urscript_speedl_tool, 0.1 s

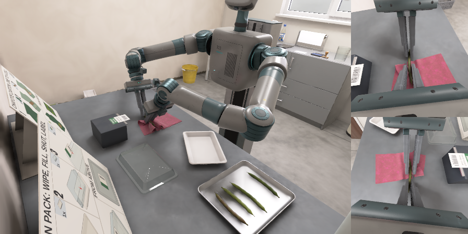R -132 545 939, 24 85 -46, -88 -1 -47, 9. L -102 548 890, -35 82 46, 80 0 60, 16. Base. Camera 567, 2 51 86, 100 -4 0

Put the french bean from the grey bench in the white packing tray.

speedl(in_tool([-0.072, 0.011, -0.039, 0.01, -0.02, 0.00]), a=5) # right
rq_move(240) # right
speedl(in_tool([0.002, 0.007, 0.001, 0.00, 0.00, 0.00]), a=5) # left
rq_move(230) # left
set_base([0.000, 0.000, 0.00])
